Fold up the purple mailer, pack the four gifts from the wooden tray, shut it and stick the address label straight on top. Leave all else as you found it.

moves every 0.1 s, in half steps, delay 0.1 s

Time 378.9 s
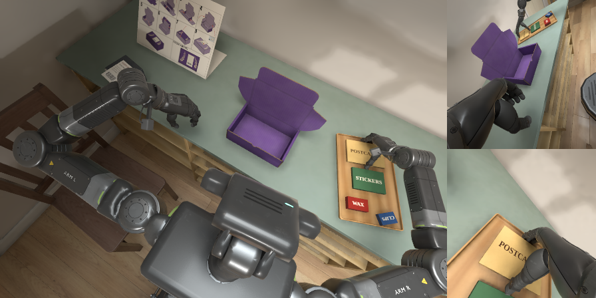C566 R654697332500600500518500598096t514486622i521608623m504608624r487610620l472606601e635645232 L473661340500600500403500478039t515480624i521426626m504427625r488426621l473423609e384640305

R499496496
hold
R501498498
R501504498
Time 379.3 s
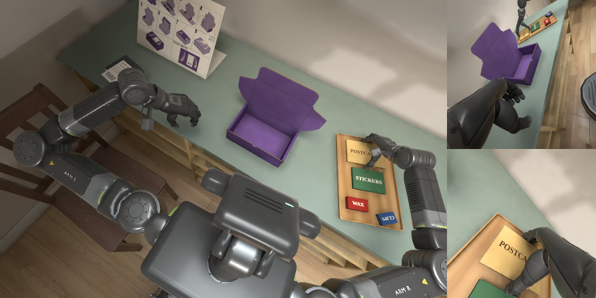C566 R654696332500600500518500598096t515486621i521608623m504609624r487610620l472606601e635645231 L474662340500600500403500478039t515480624i521426626m504427625r488426621l473423609e384640305

R501508498
R501512496
R501512496t501500501
Rt501501501
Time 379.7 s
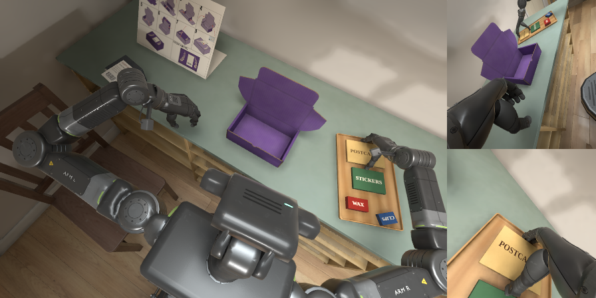C566 R654697332500600499518500598096t515485621i521608623m504609624r487610620l472606601e635645232 L473662340500600500403500478039t515480624i521426626m504427625r488426621l473423609e384640305

hold
hold
R499508496t501504502i500497501m500498501r500498501l500498501
R501504496t500505501i500496501m500499500r500497501
R501500498t500514504i500492503m500497501r500493501l500496502
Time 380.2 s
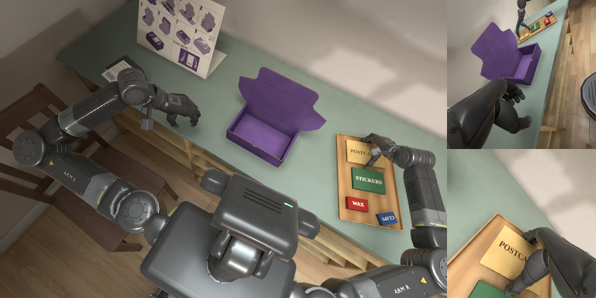C566 R654697332500600499518501598096t515485622i521607624m504608624r487609620l472605601e634645232 L473662340500600500403500478039t515480624i521426626m504427625r488426621l473423609e384640305

R502496501t501524504i500488503m500495500r500495501
R501496502t501532505i499485504m500493501
R501498504t500498500i500504499m500501501r500503500l500502499
R501504504t500495499
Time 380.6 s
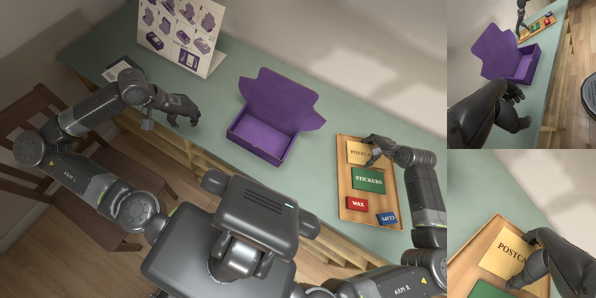C566 R654696332500600499519501598095t515493624i521603625m504604624r487603622l472602603e634645232 L474662340500600500403500478039t515480624i521426626m504427625r488426621l473423609e384640305

R499510502t500495499i500504499
R500510500t500498499i500502499
R501506498
hold
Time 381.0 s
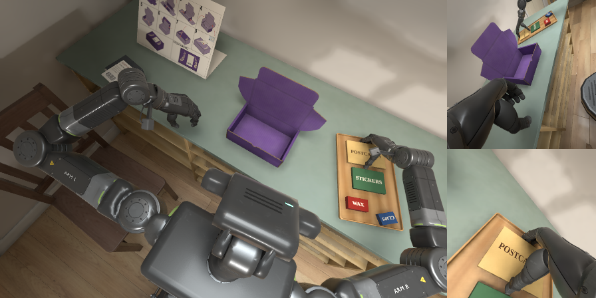C566 R654698333500600499518500598096t515486622i521606624m504606625r487606621l472604602e634646233 L474662340500600500403500478039t515480624i521426626m504427625r488426621l473423609e384640305

Rt501501501
Rt501502501i500499501
hold
Rt500503501
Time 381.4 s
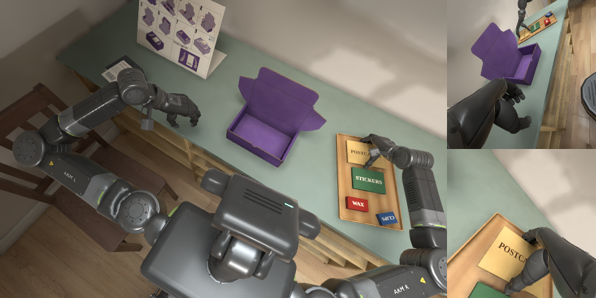C566 R654698333501600500518500598096t515486622i521606624m504606625r487606621l472604602e634646232 L473661340500600500403500478039t515480624i521426626m504427625r488426621l473423609e384640305

Rt500501500i500497501m500495500r500494500l500498501
Ri500492501m500489500r500488500l500494503
Ri500491501m500488500r500489500l500494503
Rt500506502i500498501m500501501r500499500
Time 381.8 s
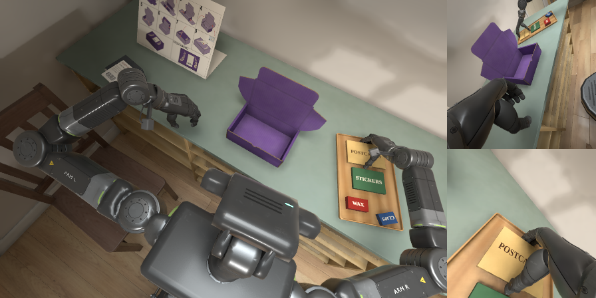C566 R654698333501600501518499598096t516485622i521600625m504601625r487599621l472600604e634646232 L474662340500600500403500478039t515480624i521426626m504427625r488426621l473423609e384640305

Rt499516505i500498502m500503501r500500501l500499501
Rt499525505i500494502m500502501
Rt499524504i500490502m500498500
Rt499522504i500488502m500496500
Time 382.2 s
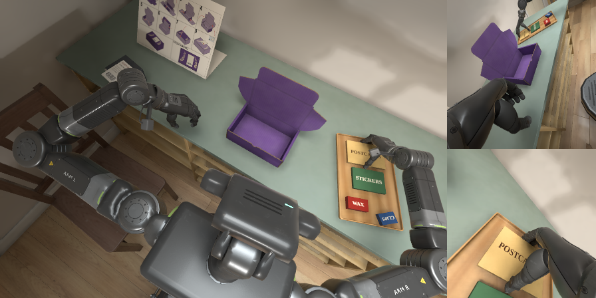C566 R654698332501600500519500598096t516489623i521602625m504602626r487601621l472598606e634646232 L473661340500600500403500478039t515480624i521426626m504427625r488426621l473423609e384640305

Rr501496501
hold
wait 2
R498496499
R498488499
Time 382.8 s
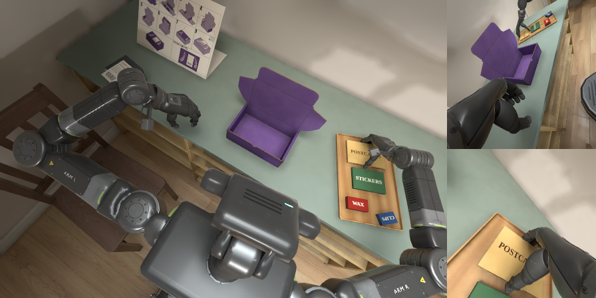C566 R654698332501600500519500598096t516488623i521601625m504602625r488601622l472598606e634646232 L473662340500600500403500478039t515480624i521426626m504427625r488426621l473423609e384640305

R498468499
R499442498
R499420498
R499408498e498462506
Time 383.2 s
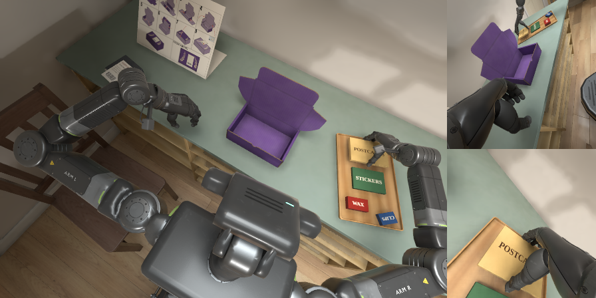C566 R654691333501600500518500598096t516489623i521601625m504602625r488602622l472598606e635644232 L474661340500600500403500478039t515480624i521426626m504427625r488426621l473423609e384640305

R500414500e496462505
R500430500
R499462498
hold
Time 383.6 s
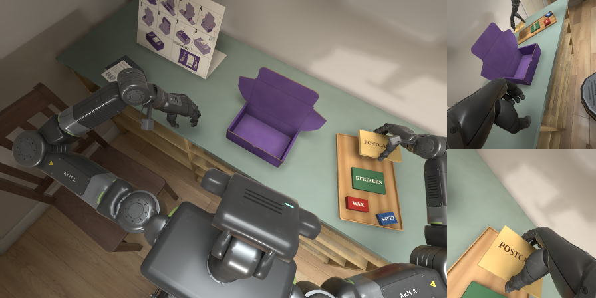C566 R654676333501600500519500598096t516489623i521601625m504602625r488602622l472598606e634638233 L474662340500600500403500478039t515480624i521426626m504427625r488426621l473423609e384640305

hold
R501496498
hold
R496496499
R483496495
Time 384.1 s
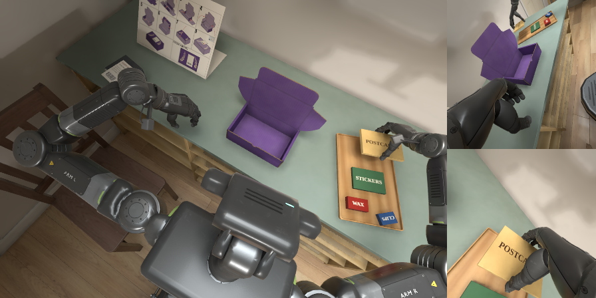C566 R654674332500600500518500598096t516489623i521601625m504602625r488602622l472598606e634637233 L474661340500600500403500478039t515480624i521426626m504427625r488426621l473423609e384640305

R465494492500502500500
R437492487500506500500
R412490481500508500500
R394490477500508500500
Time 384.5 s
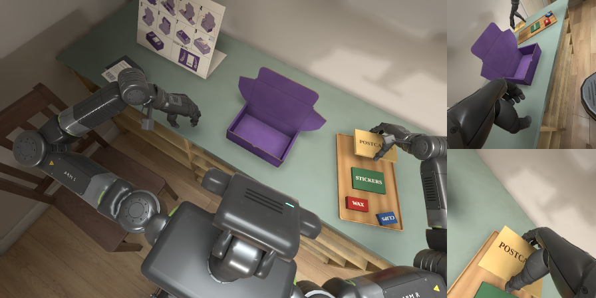C566 R645674331501600500521500598096t515489623i521601625m504602625r488602622l472598606e635636231 L474661340500600500403500478039t515480624i521426626m504427625r488426621l473423609e384640305

R390490477500508500500
R388490479499508502500e500484494
R386488478499510502500
R384488478499510502500
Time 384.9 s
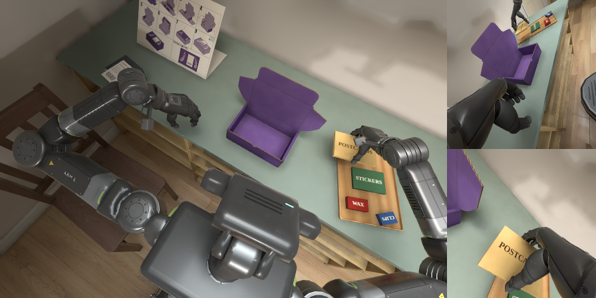C566 R623672327501600500527500596096t515489623i521601625m504602625r488602622l472598606e635635227 L474661340500600500403500478039t515480624i521426626m504427625r488426621l473423609e384640305

R384488478500510500500
R388490479500508500500
R389490481499508502500e485478546
R391492494499510502500e478476564
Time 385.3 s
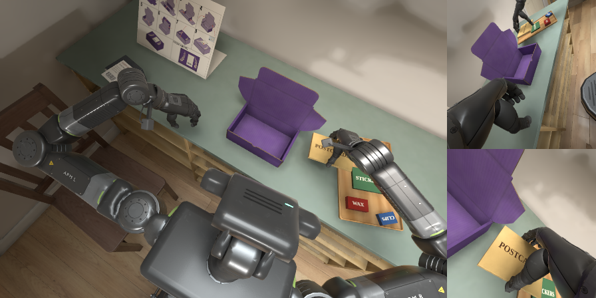C566 R599671323501600501533499594096t515489623i521601625m504602625r488602622l472598606e634632231 L473662340500600500403500478039t515480624i521426626m504427625r488426621l473423609e384640305

R395492512500510500500e469472581
R399498534498510499500
R404496552498512501500
R405500563499512502500
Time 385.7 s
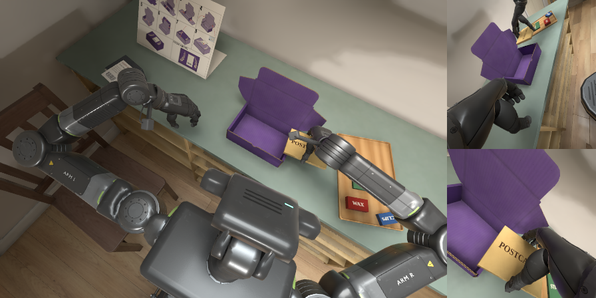C566 R578670327501600500540500592096t515489623i521601625m504602625r488602622l472598606e628627247 L473662340500600500403500478039t515480624i521426626m504427625r488426621l473423609e384640305

R407500565500512500500e425488604
R407500565500512500500e417488597
R410502562502512501500e414490586
R420516554502512501500e419500573
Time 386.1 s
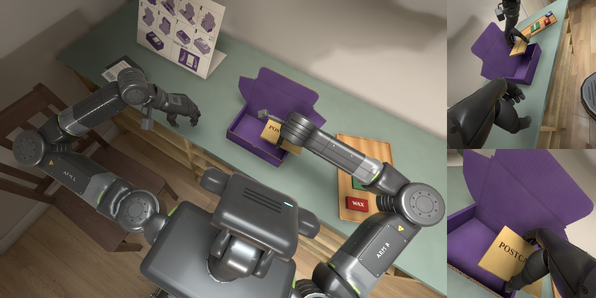C566 R559670340500600499548501588096t515489623i521601625m504602625r488602622l472598606e613624268 L473662340500600500403500478039t515480624i521426626m504427625r488426621l473423609e384640305

R436532544502510501500
R461552528
R480566513502502501500
R496572501
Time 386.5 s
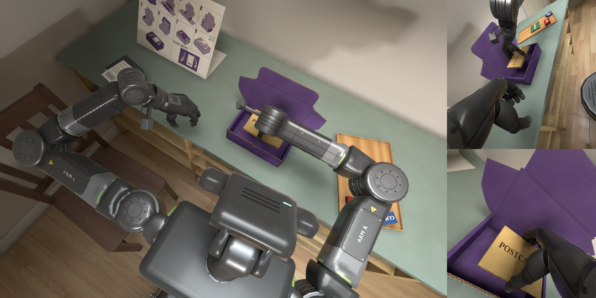C566 R547679349500600499553500585096t515489623i521601625m504602625r488602622l472598606e599627280 L473662340500600500403500478039t515480624i521426626m504427625r488426621l473423609e384640305

R499568498
R501558496e496528505
R501550498e496522505
R501536498e497516503
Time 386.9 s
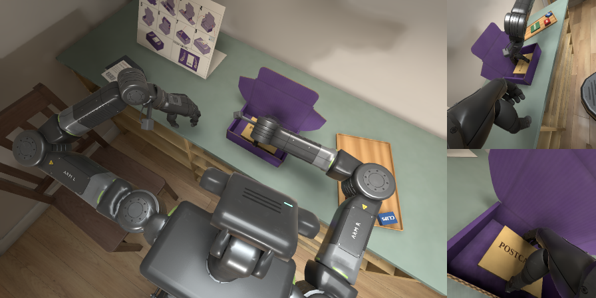C566 R547692349500600500553500585096t515489623i521601625m504602625r488602622l472598606e599635282 L473661340500600500403500478039t515480624i521426626m504427625r488426621l473423609e384640305

R501530496
R501516498
R501510496
hold
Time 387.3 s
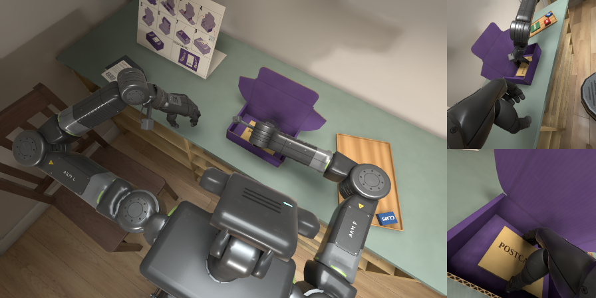C566 R547698349500600500553500585096t515489623i521601625m504602625r488602622l472598606e599638282 L473662340500600500403500478039t515480624i521426626m504427625r488426621l473423609e384640305

hold
Rt500515503i500492502m500497501r500497501
Rt500505501i500497500m500499500r500499500
Rt500499500i500501500m500501500r500501500
Rt500499500m500502500l500501499
Rt500499500i500502500m500503500r500502500l500502499
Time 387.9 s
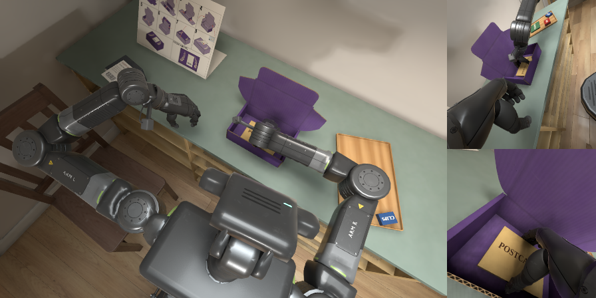C566 R547698349500600500553500585096t515486622i521603625m505602625r488602622l472598606e599638282 L473662340500600500403500478039t515480624i521426626m504427625r488426621l473423609e384640305

Rt500499500i500502500m500503500r500503500l500503498
Rt500496498i500505498m500507498r500506499l499507496
Rt500495497i500506496m500511496r500507497l500508496
Rt500498498
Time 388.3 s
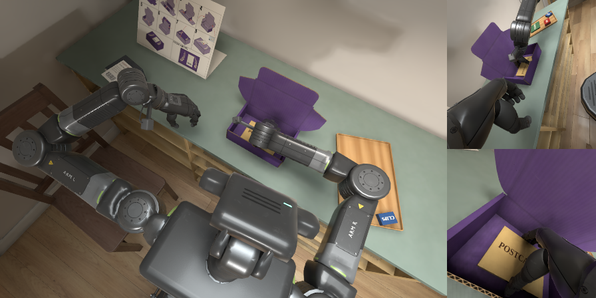C566 R547698349500600500553500585096t515483621i521605624m504608624r487608621l473600605e599638282 L473662340500600500403500478039t515480624i521426626m504427625r488426621l473423609e384640305

Ri500508496m499505498
Ri500508496l499504497
Rt500498498i500506496r500501500
Rt500496496i500503498
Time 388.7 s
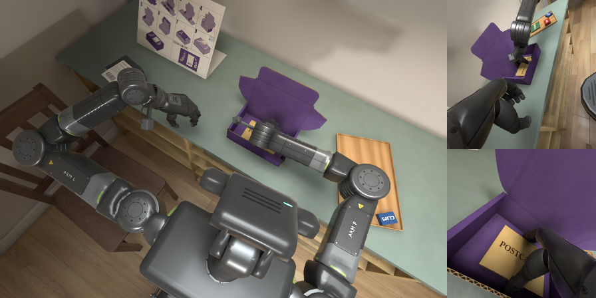C566 R547698349500600500553500585096t515484621i521610622m504612622r487611619l472607600e599638282 L473662340500600500403500478039t515480624i521426626m504427625r488426621l473423609e384640305

Rt500498499
Rt500496498i500500499
R501498498t500501501i500498500m500499501
Rt500507502i500495501m500497501r500496502l500499501
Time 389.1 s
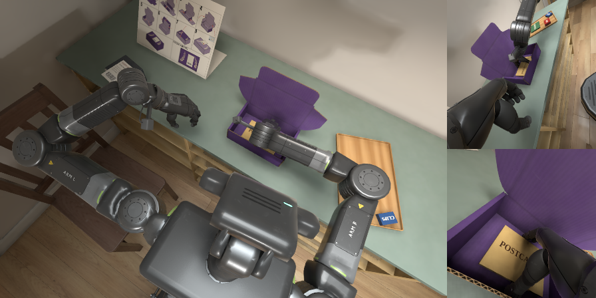C566 R547698349500600500553500585096t515483620i521608623m504612622r487612619l472609599e599638282 L473662340500600500403500478039t515480624i521426626m504427625r488426621l473423609e384640305

R501494498t500506502i500493502r500492503l500494504
R501488498t500497500i501511495m500501500r500501500l500501500
R501474498t500495499i501514493r500504498
R501456498t500495499i500513493
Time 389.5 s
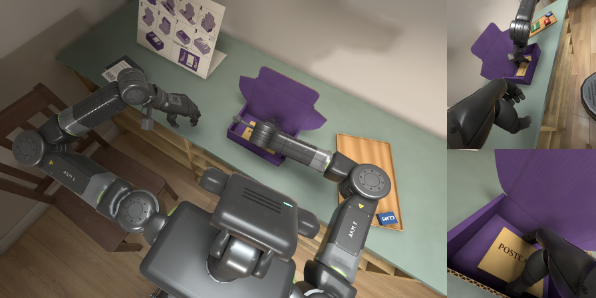C566 R547697349500600500553500585096t515484621i521606624m504611623r487609620l472607600e599638282 L473662340500600500403500478039t515480624i521426626m504427625r488426621l473423609e384640305

R501440496t500499500i500505498
R501428496i500501499
R504418495t500501500i500499500e497452495
R508416492i500498500
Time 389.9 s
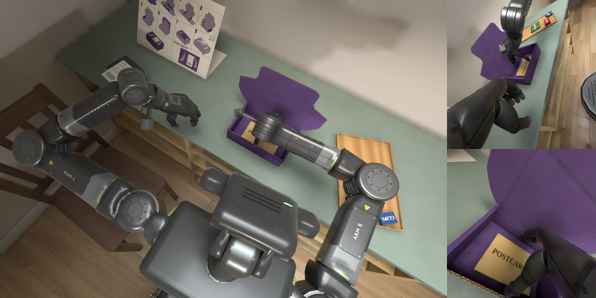C566 R547685349500600500553500585096t515482621i521612621m504612623r487612619l472609599e599633281 L473662340500600500403500478039t515480624i521426626m504427625r488426621l473423609e384640305

R524424482500498500500
R543440466500494500500
R568464451500492500500
R584482438500490500500e576492428
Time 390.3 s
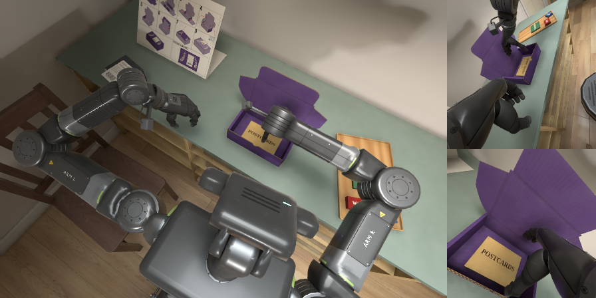C566 R553671345500600500551500586096t515483620i521611621m504612623r487612619l472609599e603625277 L473662340500600500403500478039t515480624i521426626m504427625r488426621l473423609e384640305

R589492434500490500500
R589494434500490500500
R589496434498490499500
R591496436498488499500
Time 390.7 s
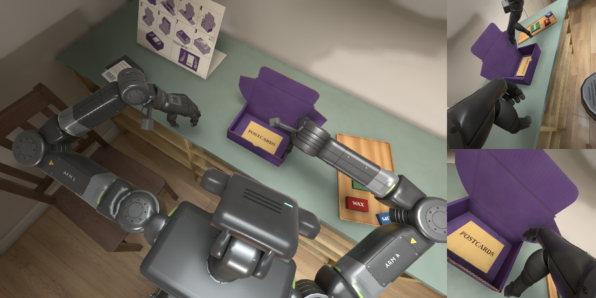C566 R571670332500600501545499589096t515483620i521611621m504612623r487612619l472609599e620625260 L473662340500600500403500478039t515480624i521426626m504427625r488426621l473423609e384640305

R596496446500488500500e554514397
R598498461500490500500e544514402
R605496480500492500500e532516417
R610498493498492499500e523520432
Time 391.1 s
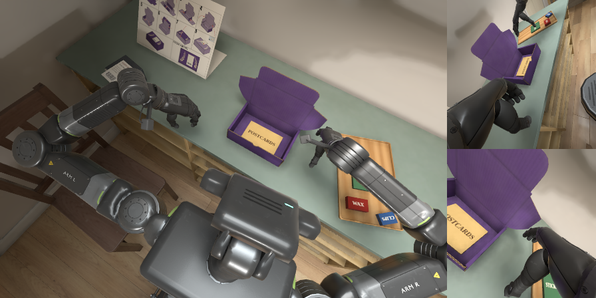C566 R590669322501600500538499593096t515483620i521611621m504612623r487612619l472609599e631628240 L473662340500600500403500478039t515480624i521426626m504427625r488426621l473423609e384640305

R610498502500492500500e516516444
R612500502500492500500
R609504489500490500500
R605506475500490500500
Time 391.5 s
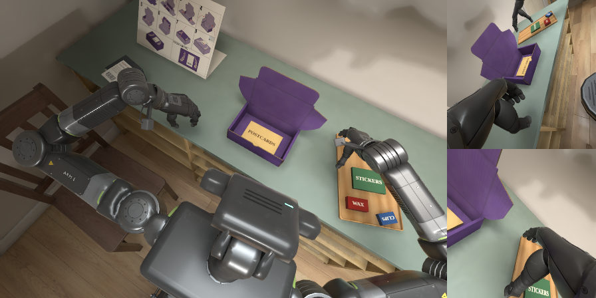C566 R613670323500600500532500595096t515483620i521611621m504612623r487612619l472609599e635632228 L473662340500600500403500478039t515480624i521426626m504427625r488426621l473423609e384640305

R599510459500490500500
R594514447500490500500
R594516439502490499500
R592518439502490499500e499510435
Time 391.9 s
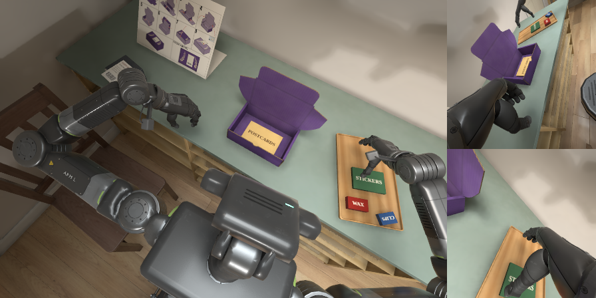C566 R633672314500600499525501597096t515483620i521611621m504612623r487612619l472609599e636636216 L474662340500600500403500478039t515480624i521426626m504427625r488426621l473423609e384640305

R577522447500490500500
R564528458500492500500
R541530472
R521526485
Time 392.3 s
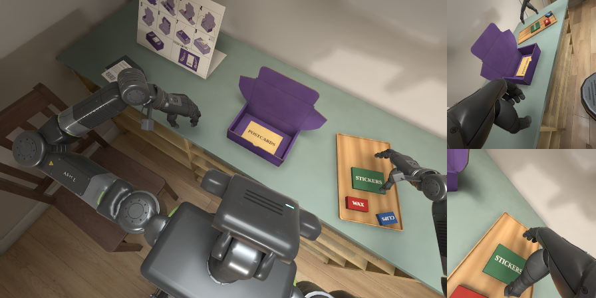C566 R648678305500600500519500598096t515483620i521611621m504612623r487612619l472609599e636638204 L474661340500600500403500478039t515480624i521426626m504427625r488426621l473423609e384640305

R506514493
hold
hold
R498498499
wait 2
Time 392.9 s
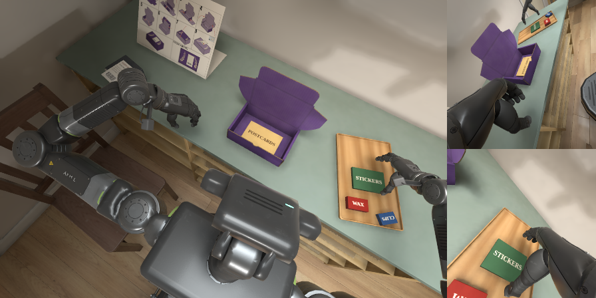C566 R650681303500600500519500598096t515483620i521611621m504612623r487612619l472609599e636640202 L474661340500600500403500478039t515480624i521426626m504427625r488426621l473423609e384640305

R498506499t500502501i500498501m500497501r500498502l500497502
R498516499500498500500t500503501i500499500m500498500r500497502
R498534499t500513503i500494502m500495501
R498546499t500502501i500501500m501500500
R498554499t500508502i500496502m500497501
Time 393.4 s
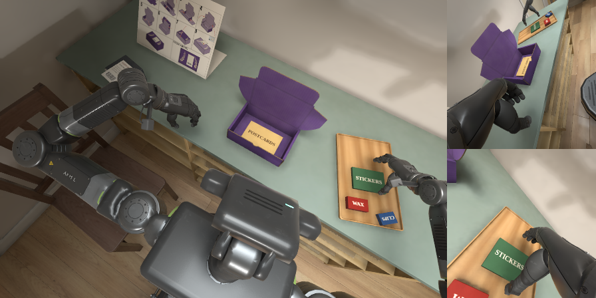C566 R650684304500600500518500598096t515488622i521608622m504609623r487610620l472607601e636640202 L474661340500600500403500478039t515480624i521426626m504427625r488426621l473423609e384640305

R498552499t500517503i500491503m500495501
R498544499t500495499i500500501m500500501
R498532499
R501520498
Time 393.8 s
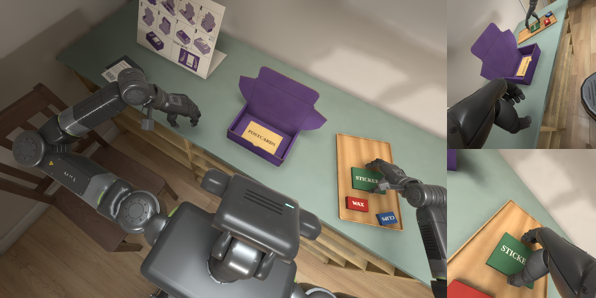C566 R649695304500600500518500598090t515499625i521603625m504605625r487609621l472606601e636643202 L474661340500600500403500478039t515480624i521426626m504427625r488426621l473423609e384640305

R501512498
R501504498
hold
hold
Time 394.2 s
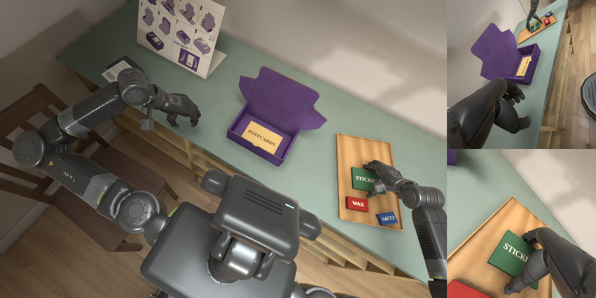C566 R650698304500600500518500598096t515485622i521607624m504608625r487609621l472606601e636644202 L474661340500600500403500478039t515480624i521426626m504427625r488426621l473423609e384640305

R498500499t500506502i500494502m500494501r500494501l500496503
Rt500512503i500488502m500488501r500488501l500492505
Rt500511502i500488501r500489501l500492505
Ri500495500m500489501r500488500l500494503
Rt499500500i500506499m500488500r500488500l500493503
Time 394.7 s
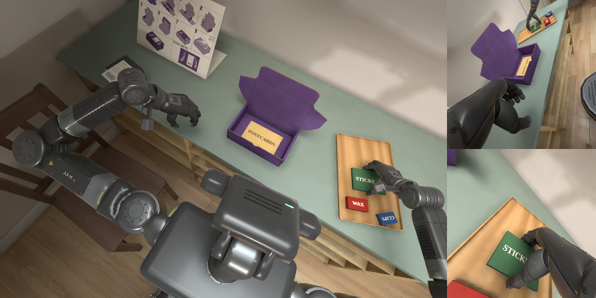C566 R649698304500600501518499598088t515495624i521596626m504601625r488598622l472600605e636644202 L474662340500600500403500478039t515480624i521426626m504427625r488426621l473423609e384640305

Rt500499500m500488500r500501500l500495502
Rt499503501i500501500m500501500r500499500l500499500
Rt500513502i500492501m500503501r500499500
Rt500521502i500488501m500500501r500498500
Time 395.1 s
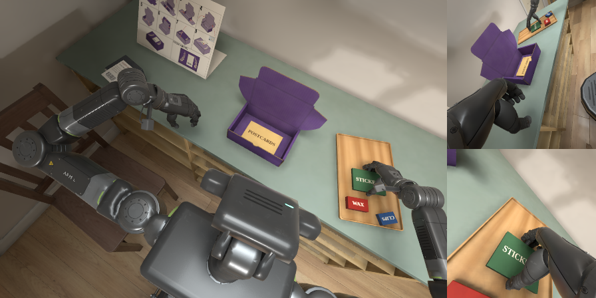C566 R649698304500600501518499598089t515493624i521601625m504593625r487594622l473590609e636644202 L474662340500600500403500478039t515480624i521426626m504427625r488426621l473423609e384640305

Rt500523501i500488501m500495500r500497500l499504499
Rm500494500r501495500
Rm500493500l499503499
hold
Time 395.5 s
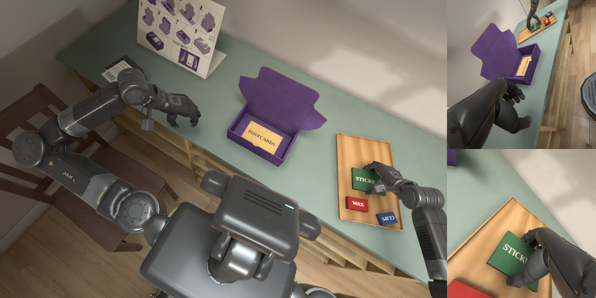C566 R649698304500600501518499598083t516497625i521595626m504595625r487595621l473592608e636644202 L474661340500600500403500478039t515480624i521426626m504427625r488426621l473423609e384640305

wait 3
R500496500
R500488500
R500468500
R500442500
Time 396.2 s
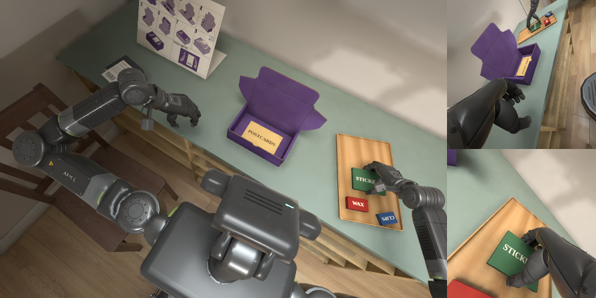C566 R649697304500600500518500598083t516497625i521595626m504595625r488594621l473592608e636644202 L474662340500600500403500478039t515480624i521426626m504427625r488426621l473423609e384640305

R498420499e500476500
R499408498
R498414499t498521501r500495501
R498434499
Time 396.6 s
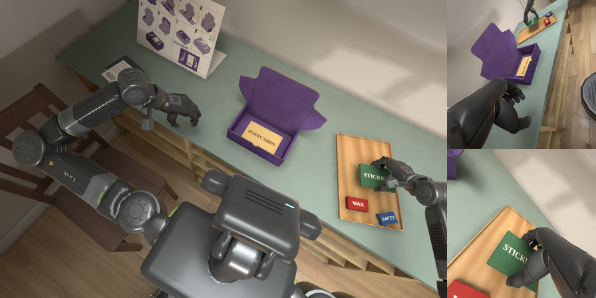C566 R649684304500600500518500598083t516497625i521595626m504595625r488594621l473592608e636640202 L474661340500600500403500478039t515480624i521426626m504427625r488426621l473423609e384640305

R498460499
R501480498
hold
hold
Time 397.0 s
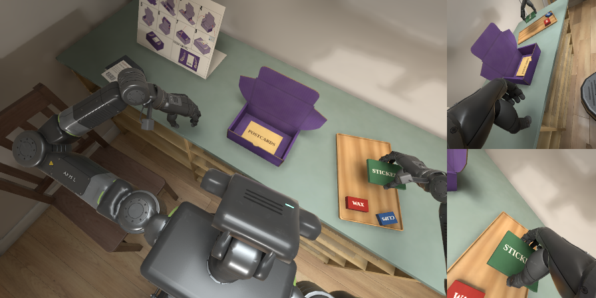C566 R649674304500600500518500598083t516497625i521595626m504595625r487595622l473592608e636638203 L474662340500600500403500478039t515480624i521426626m504427625r488426621l473423609e384640305

hold
R488496507500502500500
R470494517500504500500
R445488532500506500500
R427486544500508500500
